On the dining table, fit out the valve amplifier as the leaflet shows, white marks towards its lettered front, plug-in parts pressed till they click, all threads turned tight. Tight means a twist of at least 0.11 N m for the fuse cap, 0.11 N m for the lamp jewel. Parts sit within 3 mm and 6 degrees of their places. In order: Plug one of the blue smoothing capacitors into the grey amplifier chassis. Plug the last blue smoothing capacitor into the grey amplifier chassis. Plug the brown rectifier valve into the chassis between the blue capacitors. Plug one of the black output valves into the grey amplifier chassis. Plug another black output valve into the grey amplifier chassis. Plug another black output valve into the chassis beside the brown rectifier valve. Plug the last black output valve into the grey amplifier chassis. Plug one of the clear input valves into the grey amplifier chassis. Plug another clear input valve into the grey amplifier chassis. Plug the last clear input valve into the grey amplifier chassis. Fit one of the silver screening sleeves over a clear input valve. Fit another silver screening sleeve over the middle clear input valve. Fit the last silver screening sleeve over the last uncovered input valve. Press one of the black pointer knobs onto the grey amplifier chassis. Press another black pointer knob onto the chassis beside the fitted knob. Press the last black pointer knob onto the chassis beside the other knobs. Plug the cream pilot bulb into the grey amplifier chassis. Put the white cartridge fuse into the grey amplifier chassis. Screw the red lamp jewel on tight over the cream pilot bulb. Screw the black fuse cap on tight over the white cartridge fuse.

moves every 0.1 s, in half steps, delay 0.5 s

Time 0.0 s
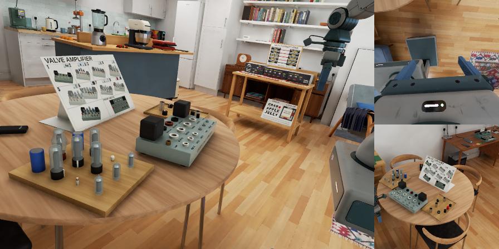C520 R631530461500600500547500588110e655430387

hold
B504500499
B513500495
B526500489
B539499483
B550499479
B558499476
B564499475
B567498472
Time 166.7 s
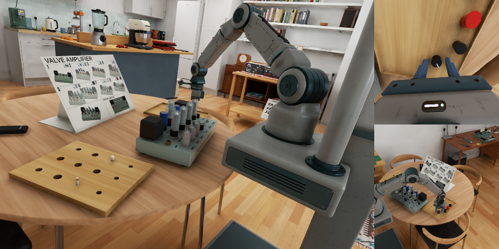C520 R522597549500600500502500600044e560478498

R500488500
R500472500
R500444497
R501422492498504501500
R505400474500510500500
R507390451500516500500
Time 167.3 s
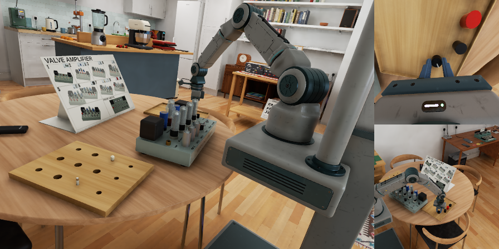C520 R522597549500600500502500600026e560477498

R508394423500520500500
R512408402499522498500
R515426386497524500500
R514440378497526500500
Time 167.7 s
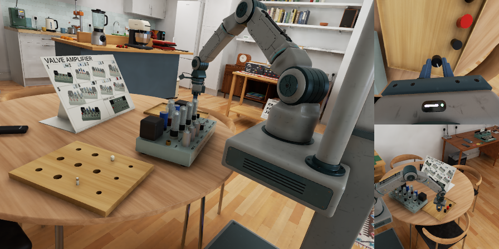C520 R522584548499600500504500600026e563467492

R516450374497526500500
R516454371499526498500
R516460368499526498500
R516472368499526498500
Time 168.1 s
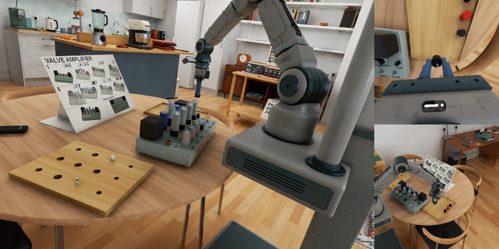C520 R525564531500600501518499598026e568449474

R515502376497524500500
R514534388497522500500
R510570416499518498500
R506590442500514500500
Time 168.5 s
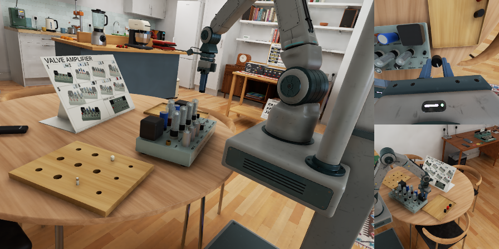C520 R527554509499600500533500594026e572440458

R504590469498512501500
R502576486498508501500
R501552494
R499532498
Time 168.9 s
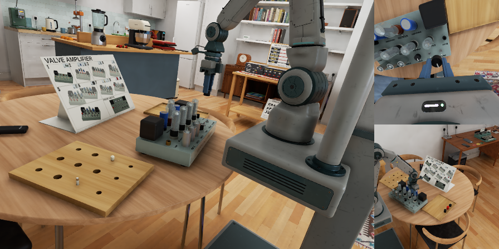C520 R531554484500600500549500587026e578434443

R502514499
hold
hold
hold
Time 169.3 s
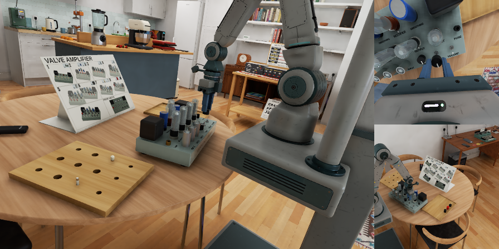C520 R531572475500600499557501582026e569438450

hold
hold
hold
R500502500
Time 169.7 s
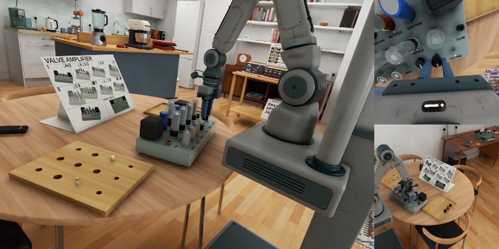C520 R531576475500600500557501582026e565440452

R498506501500502500500
R498510501
R498512501
R500510500
R500510500
R500510500
R500510500
R500510500
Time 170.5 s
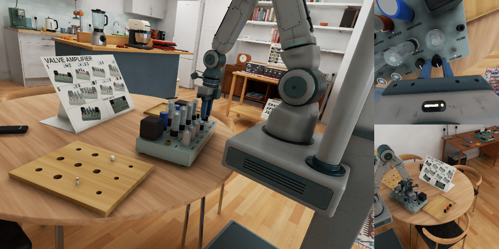C520 R531577475500600500557501582026e564441453

R500510500
R500510500
R500510500
R502510499
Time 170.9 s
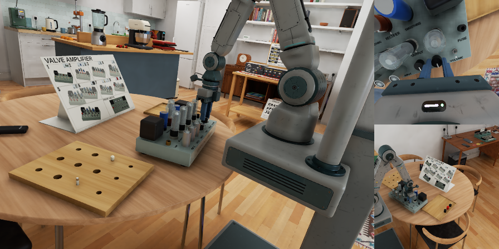C520 R531579475500600500557501582026e563441454

R500510500
R500514500
R500516500
R500514500
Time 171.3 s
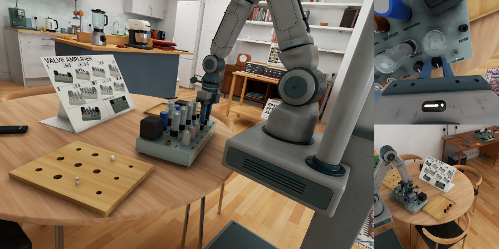C520 R531582475500600500557501582026e561443456

hold
hold
R500506500
R500498500
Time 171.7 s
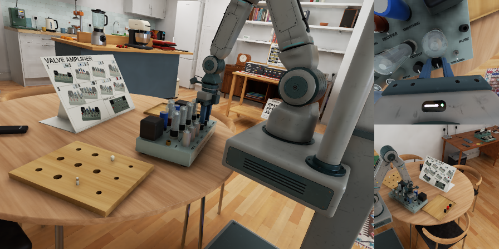C520 R531582475500600500557501582026e560443456

R500496500
hold
hold
R500500500
hold
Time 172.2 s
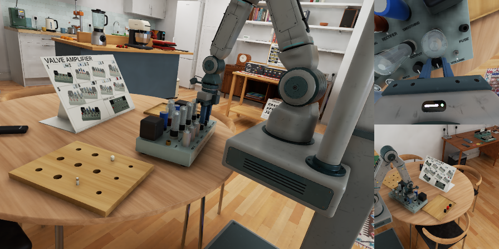C520 R531582475500600500557501582026e561443456

hold
hold
R500500500500500500511
hold
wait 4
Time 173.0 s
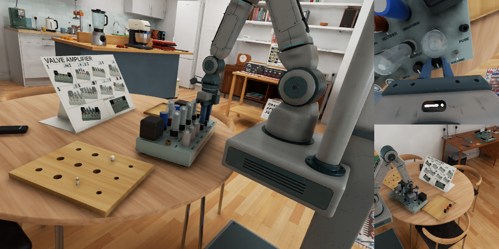C520 R531582475500600500557501582029e560443456

R500488500
R500472500
R501448502502504499500
R498426507502510499500
R491404517502518499500
R485394532500524500500
R475408555500528500500
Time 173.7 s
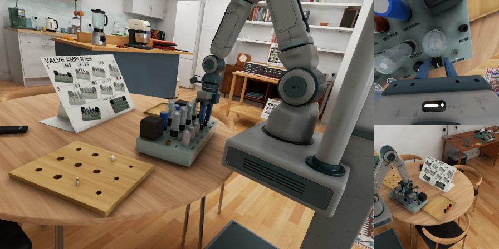C520 R531581475500600500557501582037e561443456

R466434580502532499500
R455472601502536499500
R450504612503538500500
R449530616503542500500
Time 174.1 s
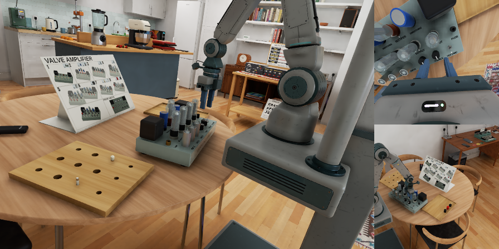C520 R530561479500600501566499575037e574435444

R451540617504544499500
R450544615506544501500
R450546615504544502500
R450546615504544502500
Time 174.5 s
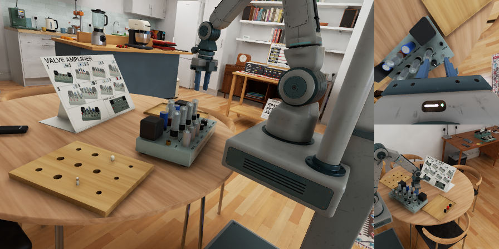C520 R523553495501600501581499559037e572436447

R449546616504544502500
R450544615506542501500
R450546615507540502500
R449550613505536504500
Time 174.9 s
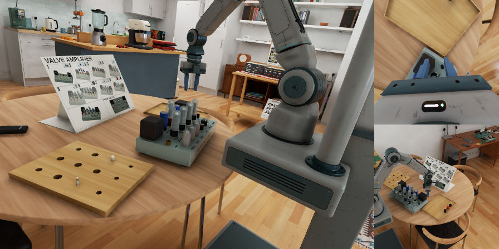C520 R512560518501600503595498532037e558446462

R451554609504534502500
R458560599504530502500
R462566585504524502500
R472564562502516503500
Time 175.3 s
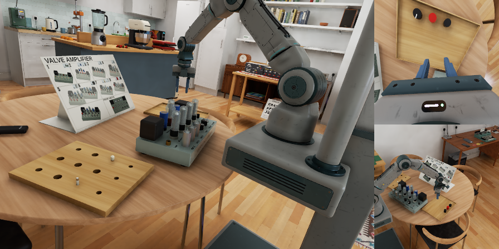C520 R502569542503600505600497501037e546463476

R482560539502510503500
R493544521
R497528510
R498514504
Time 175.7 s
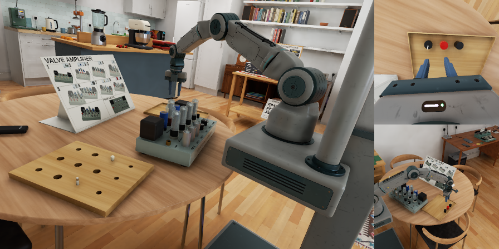C520 R493580563503600506598499478037e537488489

hold
hold
hold
hold
